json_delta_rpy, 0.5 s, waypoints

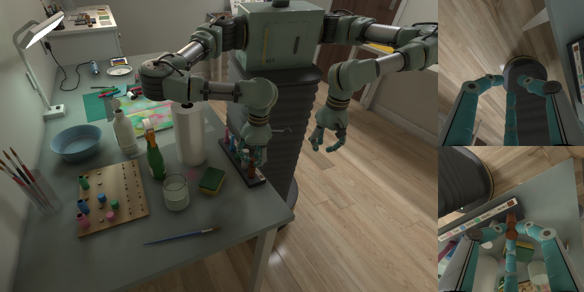R 415 -181 99, 1 0 -100, 72 -69 1, 17, tips 0 -15 146, 14 9 146, -15 9 146. L 428 43 138, -1 0 -100, 24 -97 0, 28, tips 0 22 147, 19 -11 147, -19 -11 146. Base. Camera 970 -395 648, -75 14 -64, 18 98 0

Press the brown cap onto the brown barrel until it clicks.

{"right": {"position": {"x": -0.1, "y": 0.8, "z": -5.2}, "grip": 0.01, "thumb": {"thumb_x": 0.0, "thumb_y": 23.5, "thumb_z": -14.5}, "index": {"index_x": -28.0, "index_y": -17.0, "index_z": -22.0}, "middle": {"middle_x": 29.0, "middle_y": -16.5, "middle_z": -22.0}}, "left": {"position": {"x": 0.3, "y": -0.1, "z": -0.5}, "grip": 0.20, "index": {"index_x": 0.7, "index_y": 0.2, "index_z": -0.6}, "middle": {"middle_x": -0.1, "middle_y": -0.1, "middle_z": 0.0}}, "base": {"forward": 0.2, "left": 0.1, "turn_left": 0.0}}
